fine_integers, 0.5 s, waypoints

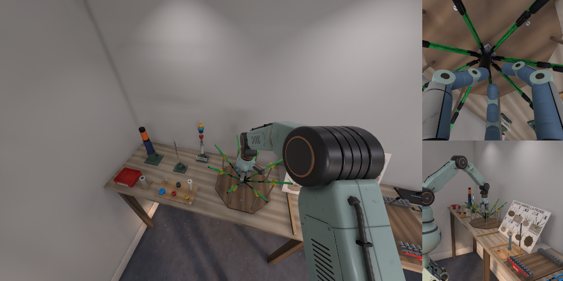R 520 170 101, 2 -1 -100, -42 91 -2, 26, tips 0 -15 141, 21 12 147, -21 12 146. Base. Camera 51 229 741, 73 18 -66, 24 -97 0
52021,17007,10074,-6797,30530,-253,2568,0,-1461,14133,2073,1210,14668,-2077,1186,14619,0,0,0

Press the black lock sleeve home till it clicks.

51953,17006,12396,-6849,30656,67,4145,0,-3841,15087,2154,1188,14621,-2085,1212,14584,4,17,3
